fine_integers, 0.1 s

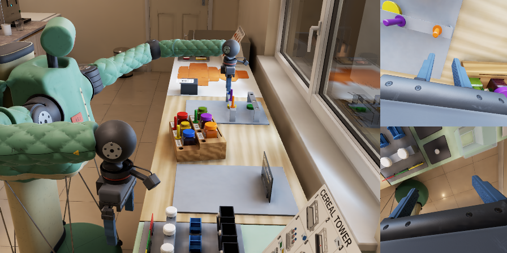R 564 -685 292, 0 0 -100, 0 -100 0, 110. L 717 559 199, -1 0 -100, 15 -99 0, 36. Base. Camera 825 -1337 860, -14 89 -43, 99 17 2
56382,-68538,29185,-31412,14,18,11000,71654,55921,19915,31298,2396,-113,3636,0,0,0

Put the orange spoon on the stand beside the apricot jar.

56424,-68547,29184,-31415,19,27,11000,74193,58698,18463,31329,2303,0,3636,-1,-2,-1
